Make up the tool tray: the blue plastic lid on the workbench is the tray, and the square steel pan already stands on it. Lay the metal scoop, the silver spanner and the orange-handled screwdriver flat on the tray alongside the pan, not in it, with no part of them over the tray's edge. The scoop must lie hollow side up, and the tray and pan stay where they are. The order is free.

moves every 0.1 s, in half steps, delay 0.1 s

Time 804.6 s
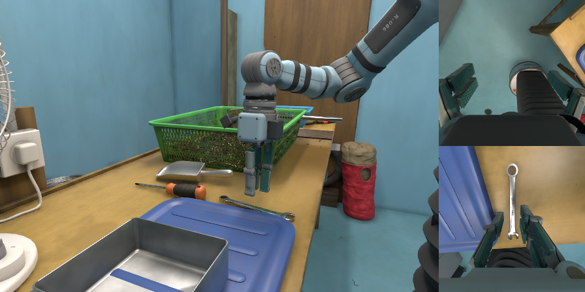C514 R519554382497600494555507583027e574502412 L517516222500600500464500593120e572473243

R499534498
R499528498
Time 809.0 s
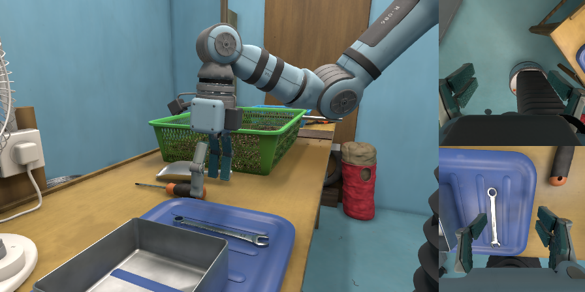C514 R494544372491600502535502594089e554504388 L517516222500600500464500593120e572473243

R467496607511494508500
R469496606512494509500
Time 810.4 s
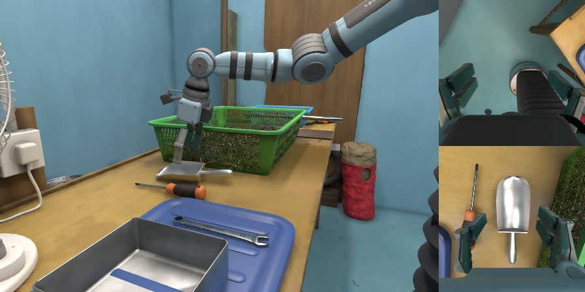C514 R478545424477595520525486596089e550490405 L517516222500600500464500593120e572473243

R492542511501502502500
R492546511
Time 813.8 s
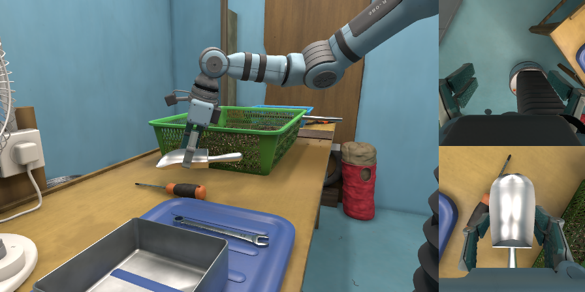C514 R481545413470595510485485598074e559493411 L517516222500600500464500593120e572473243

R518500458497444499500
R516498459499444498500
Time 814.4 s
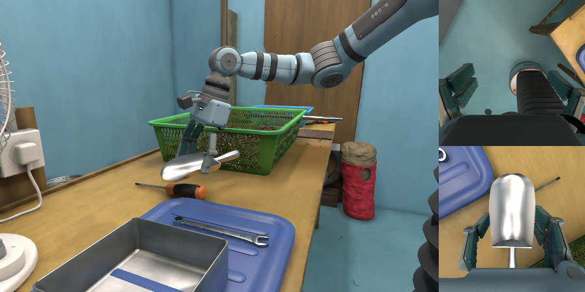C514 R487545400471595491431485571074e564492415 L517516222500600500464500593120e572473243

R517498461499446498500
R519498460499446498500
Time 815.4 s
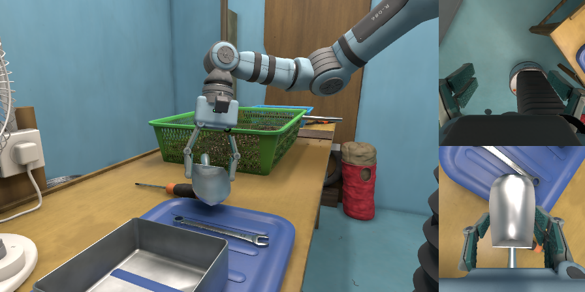C514 R497545379493595471403486478074e559497406 L517516222500600500464500593120e572473243

R518498463500446500500
R518500463500446500500
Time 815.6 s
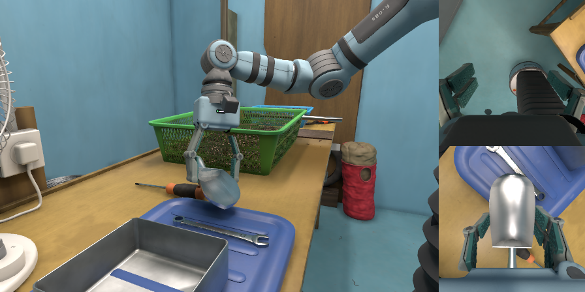C514 R499545374499595470410486459074e557499403 L517516222500600500464500593120e572473243

R518502463500446500500
R518502463499448498500
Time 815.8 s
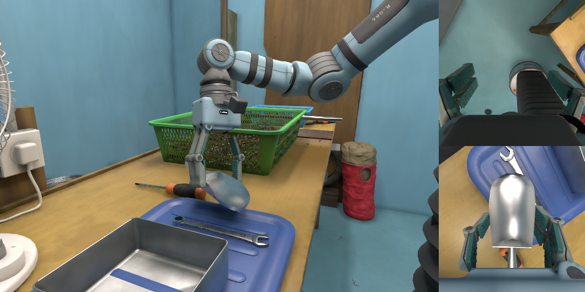C514 R501545370505595470420486441074e556500398 L517516222500600500464500593120e572473243

R517506461500446500500
R517510464500448500500
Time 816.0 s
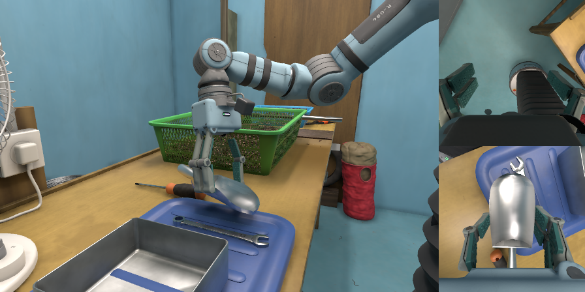C514 R503545366511595472434486427074e554501393 L517516222500600500464500593120e572473243

R514518472500456500500
R510528481500464500500
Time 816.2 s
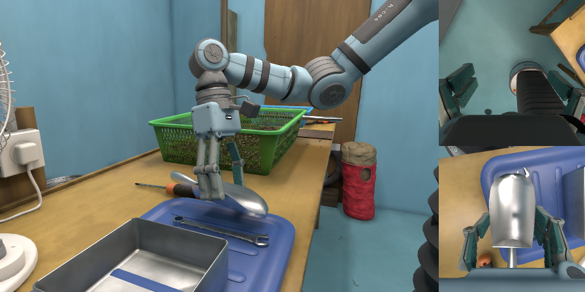C514 R505547363517595474449486415074e553503388 L517516222500600500464500593120e572473243

R504526491500480500500
R503522496501494502510
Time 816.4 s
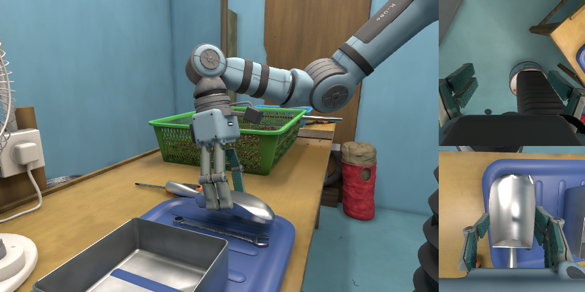C514 R505550361520595476459486410074e553503386 L517516222500600500464500593120e572473243

R500512500501500502508
hold
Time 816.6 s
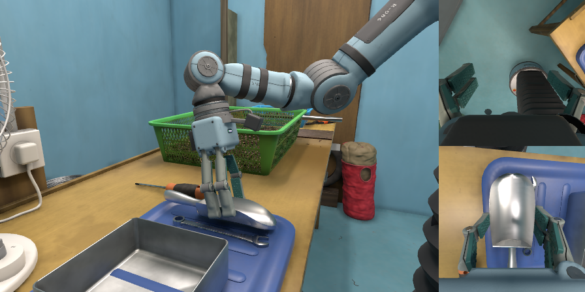C514 R506552361520595477460486409083e553504385 L517516222500600500464500593120e572473243

hold
R501500502
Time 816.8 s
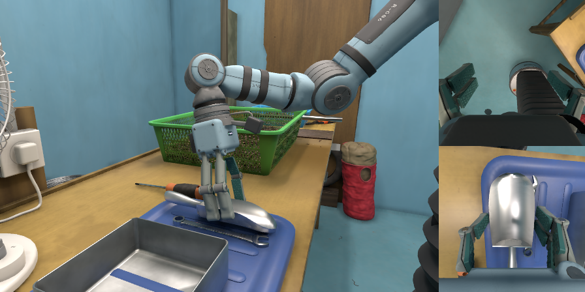C514 R506552361520595477460486409082e553504385 L517516222500600500464500593120e572473243

hold
hold
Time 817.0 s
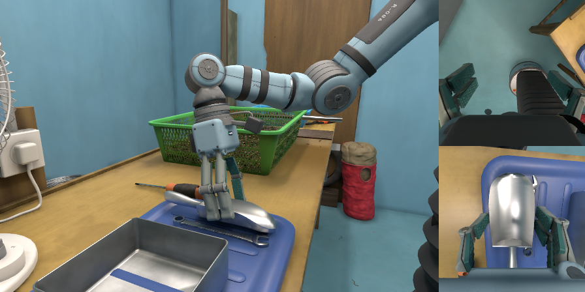C514 R506552361520595477460486409082e553504385 L517516222500600500464500593120e572473243

hold
R498474505496500505500
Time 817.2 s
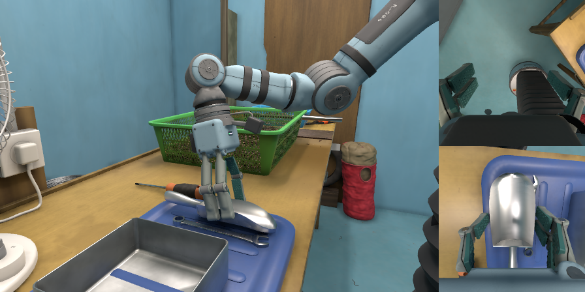C514 R506552361520595477460486409082e553504385 L517516222500600500464500593120e572473243

R492450515491500509478
R481440540494502510500
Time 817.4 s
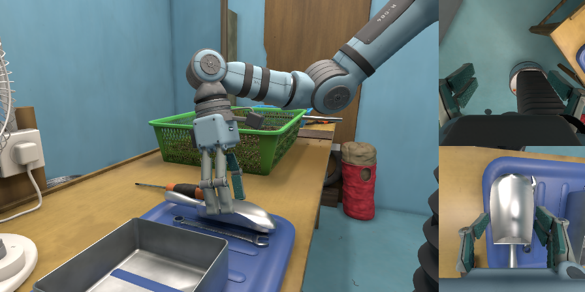C514 R505547362516595474460482410082e554503389 L517516222500600500464500593120e572473243

R466446564501504511500
R457466580507506510500
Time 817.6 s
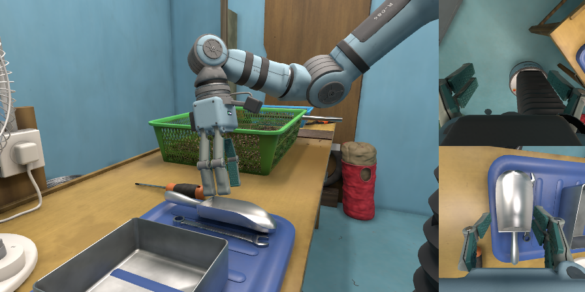C514 R502541369512596474460481410061e552499395 L518516222500600500464500593120e572473243

R452484592512506509500
R451496595511506512500
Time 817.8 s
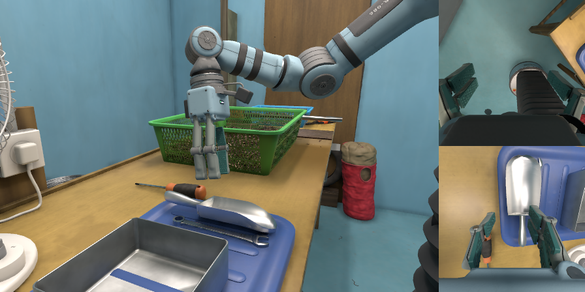C514 R497540378509597477458483411060e550495398 L517516222500600500464500593120e572473243

R451500595509506516500
R452508592508506519500
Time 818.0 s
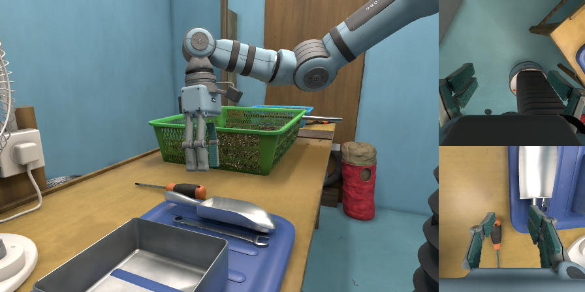C514 R491540388504598479457483411060e549491401 L517516222500600500464500593120e572473243

R456518583508506519500
R468534554506504515500
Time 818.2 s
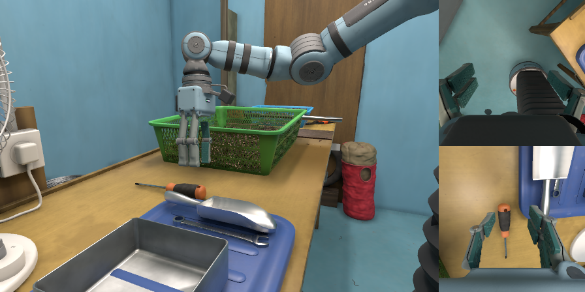C514 R487542397498598481456482412060e548489403 L517516222500600500464500593120e572473243

R480542522505502513500
R489528504
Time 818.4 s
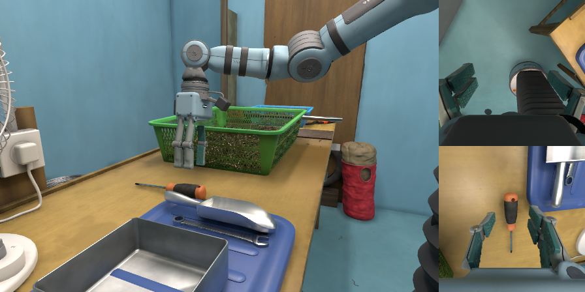C514 R484546400494598482457481412060e548489403 L517516222500600500464500593120e572473243

R496510500503502505500
hold
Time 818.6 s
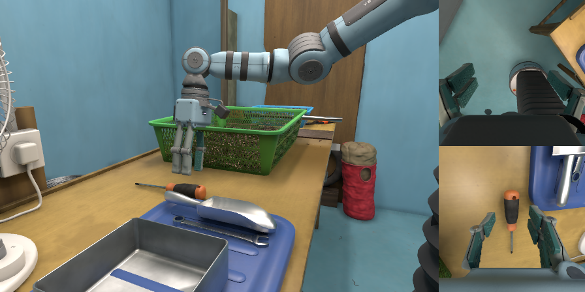C514 R484548400492598482456481412060e548489402 L517516222500600500464500593120e572473243

hold
R501522497500498500488
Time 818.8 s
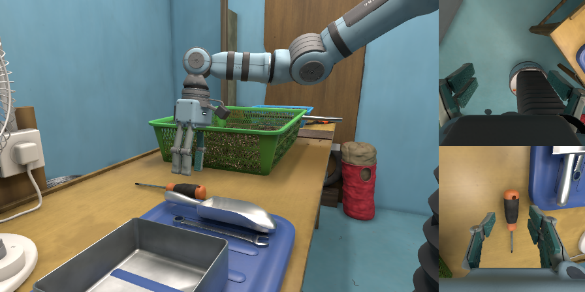C514 R484548400491598483456481412060e549490403 L517516222500600500464500593120e572473243

R501542493
R499548489500498500500
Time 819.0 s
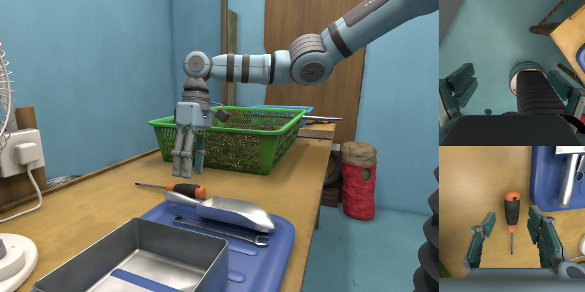C514 R484552399492598482457481412048e548491401 L517516222500600500464500593120e572473243

R498542492
R497532495
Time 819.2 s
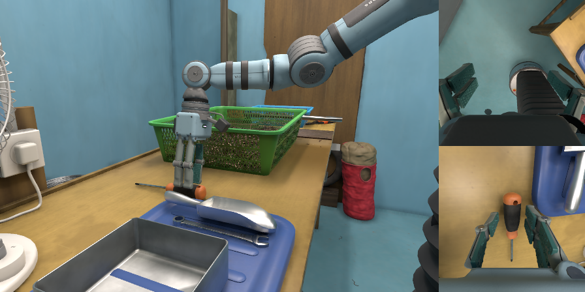C514 R484557398492598482457481412048e547491398 L517516222500600500464500593120e572473243

R498522496
R499512498
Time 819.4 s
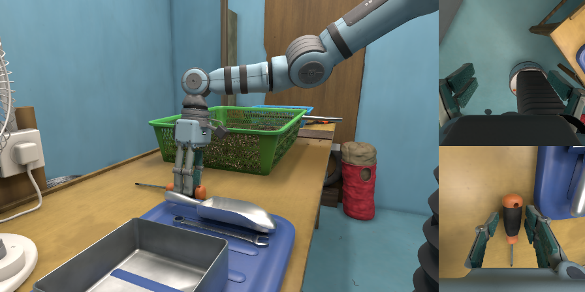C514 R484559398492598482457481412048e546491397 L517516222500600500464500593120e572473243

R499502498
hold
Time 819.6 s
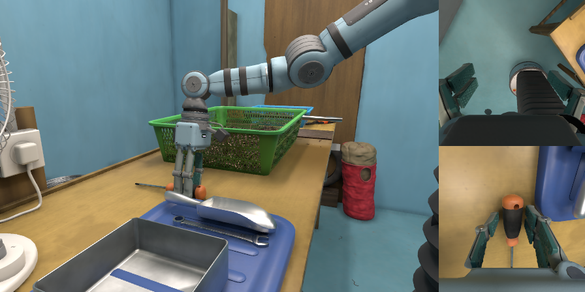C514 R483560398492598482457481412048e546491397 L517516222500600500464500593120e572473243

R500500500500500500460
R500500500500500500460
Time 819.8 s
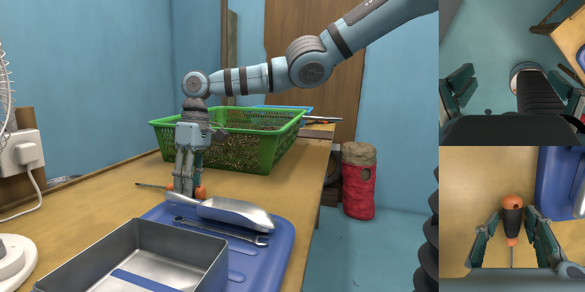C514 R483560398492598483457481412048e546491396 L517516222500600500464500593120e572473243

R500500500500500500460
R500500500500500500461
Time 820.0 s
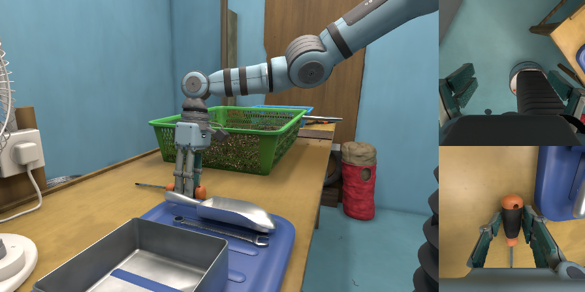C514 R483560398492598483458481412033e546491396 L517516222500600500464500593120e572473243

hold
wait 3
R503482496
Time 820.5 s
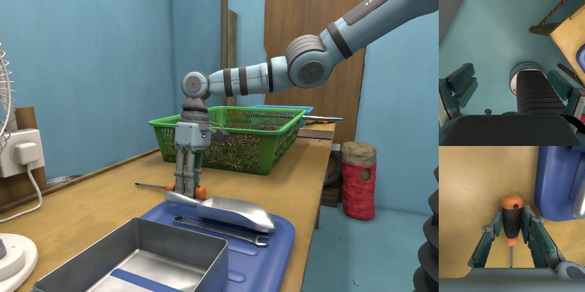C514 R483560398492598483458481412033e546491396 L517516222500600500464500593120e572473243

R505464488
R508450485
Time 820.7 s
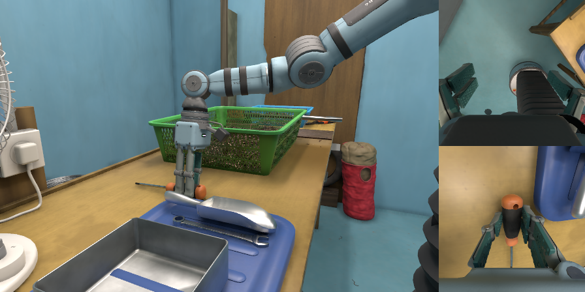C514 R483557397492598483457481412033e548492398 L517516222500600500464500593120e572473243

R508444482
R509446484
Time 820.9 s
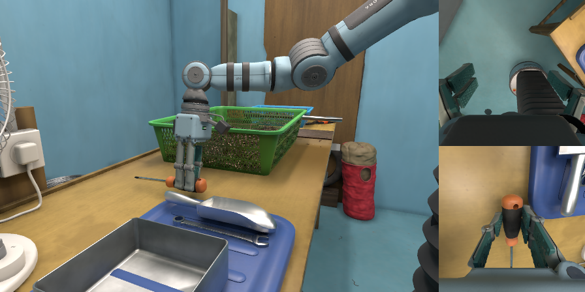C514 R484552395491598483457481412033e550492401 L517516222500600500464500593120e572473243

R507462487
R502478492
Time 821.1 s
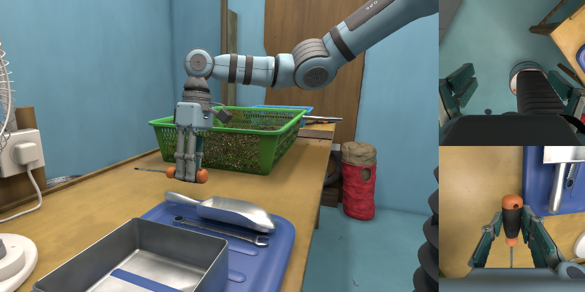C514 R485547394491598483458481411033e550492402 L517516222500600500464500593120e572473243

hold
hold
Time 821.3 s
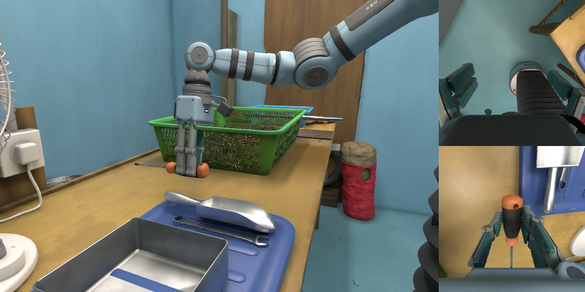C514 R485545393492598483457481412033e550492402 L517516222500600500464500593120e572473243

hold
R504478491
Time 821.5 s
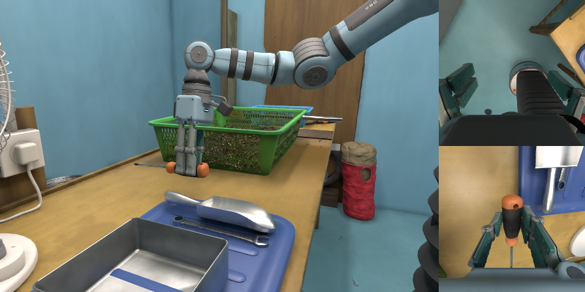C514 R485545393492598482457481412033e550492402 L517516222500600500464500593120e572473243

R512462475501498502500
R522468445
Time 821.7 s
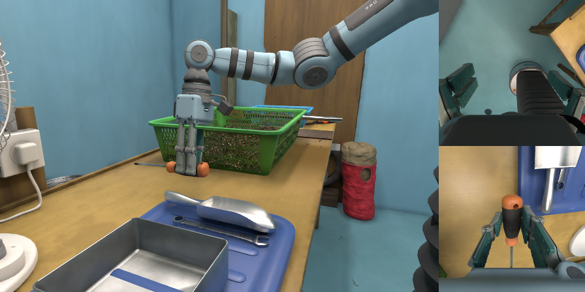C514 R486542392491598483458481412033e551492403 L517516222500600500464500593120e572473243

R532486417
R538498402
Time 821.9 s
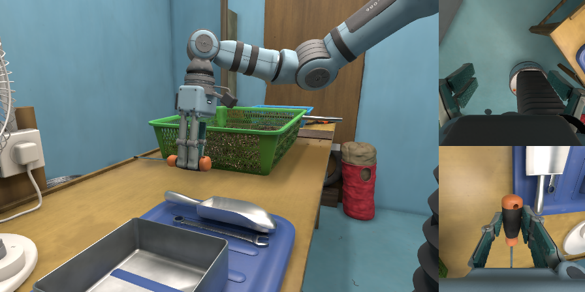C514 R488539385491598484458481411033e553495401 L517516222500600500464500593120e572473243

R539502399
R538502402496498497500
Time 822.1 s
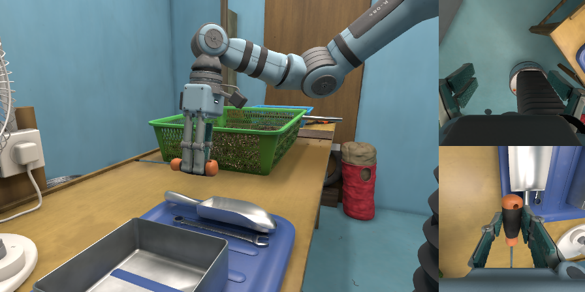C514 R493539374491598484458481411033e555500397 L517516222500600500464500593120e572473243

R538504402
R539504404496498497500
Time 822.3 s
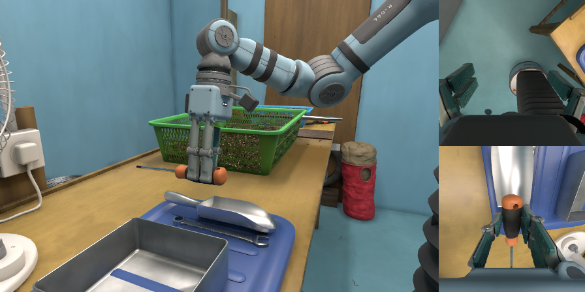C514 R497540364491598483459481411033e556504390 L517516222500600500464500593120e572473243

R536506407494498497500
R532514417
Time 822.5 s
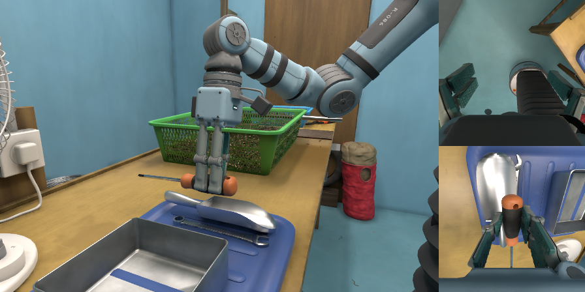C514 R501540354492598482459480411033e558508382 L517516222500600500464500593120e572473243

R528522430497498499500
R521532447500498500500
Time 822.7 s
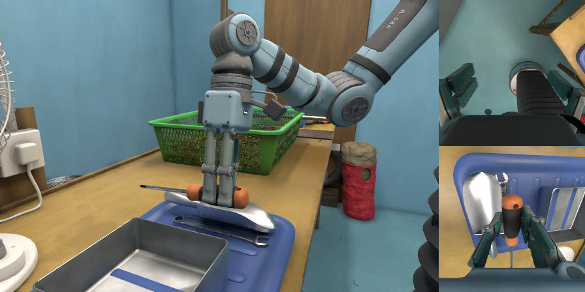C514 R504542345493598481459480411033e560511375 L517516222500600500464500593120e572473243

R515542465503498501500
R508544482
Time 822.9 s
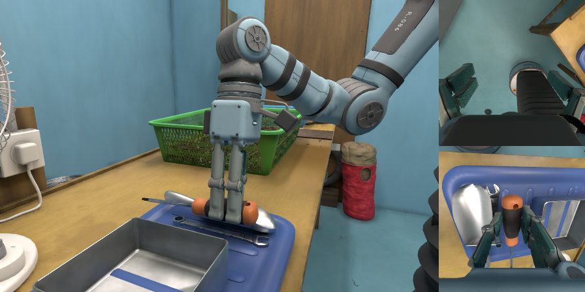C514 R506546340493598481460480411033e563513370 L517516222500600500464500593120e572473243

R503538494501500502500
R502528499
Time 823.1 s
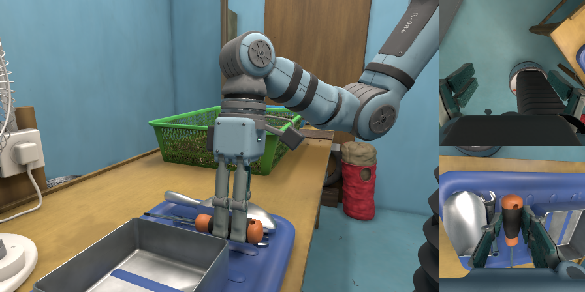C514 R507551339493598482460481410033e564514369 L517516222500600500464500593120e572473243

R502522499501500502510
R500510500501500502508
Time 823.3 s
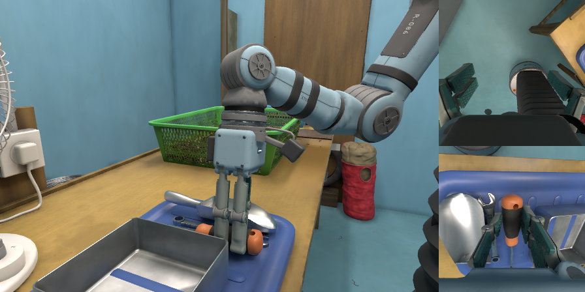C514 R507554339493598482460481410033e565514369 L517516222500600500464500593120e572473243

R500502500
hold
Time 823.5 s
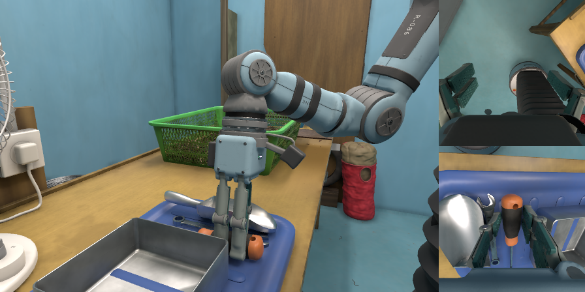C514 R507555339492598483460481410041e565514369 L517516222500600500464500593120e572473243

hold
hold
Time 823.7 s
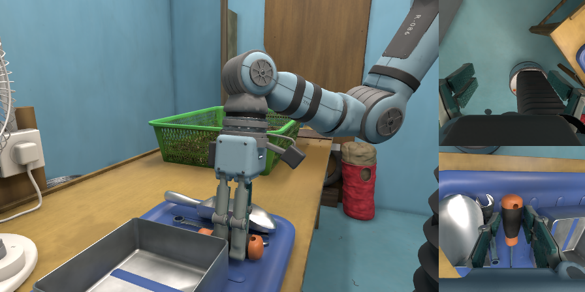C514 R507555339492598483460481410041e565514369 L517516222500600500464500593120e572473243

hold
R503472505492500502500
R507444512485500506529
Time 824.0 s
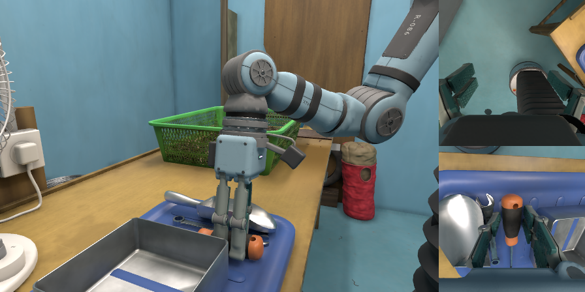C514 R507554339492598482460480410041e565514371 L517516222500600500464500593120e572473243

R513420516481500506500
R520412516481500506500
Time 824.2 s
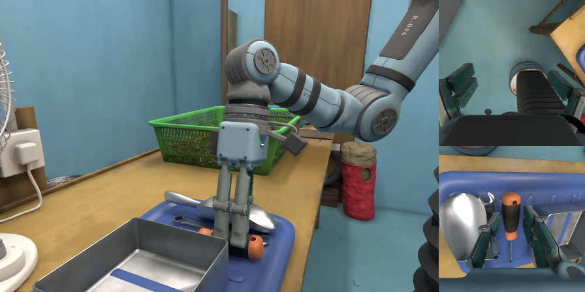C514 R508547340489596476461473412044e565514377 L517516222500600500464500593120e572473243

R530426509486500503500
R534452500
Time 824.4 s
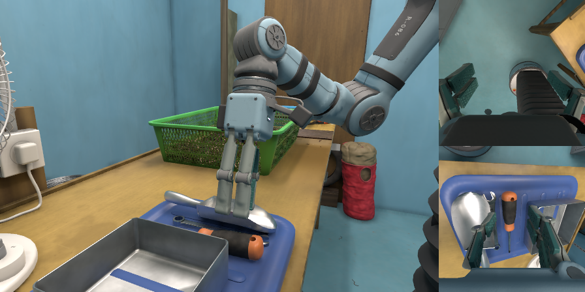C514 R510537342486594470461467414070e565512384 L517516222500600500464500593120e572473243

R523476497
R508492498
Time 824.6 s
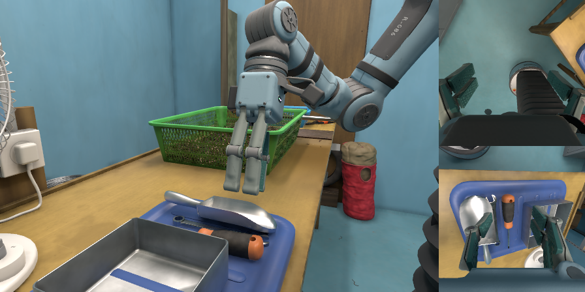C514 R514533342486594468461465415070e565512385 L518516222500600500464500593120e572473243

hold
R500500500
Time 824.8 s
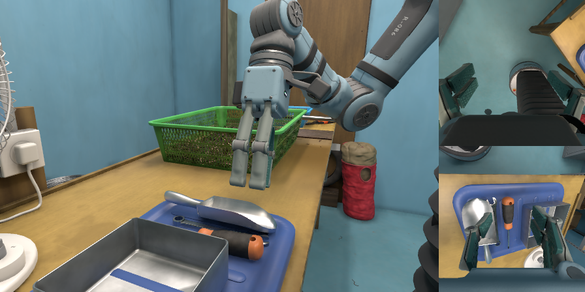C514 R514533341487594468461466414070e565512385 L517516222500600500464500593120e572473243

hold
hold
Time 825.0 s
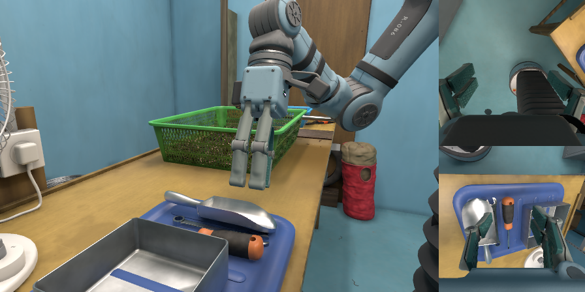C514 R514533341487594468461466414070e565512385 L517516222500600500464500593120e572473243

hold
hold
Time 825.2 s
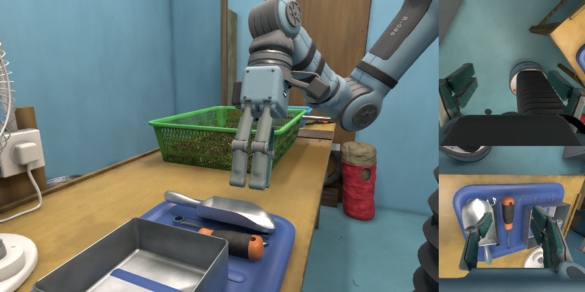C514 R514533341487594468461466414070e565512385 L517516222500600500464500593120e572473243

hold
hold
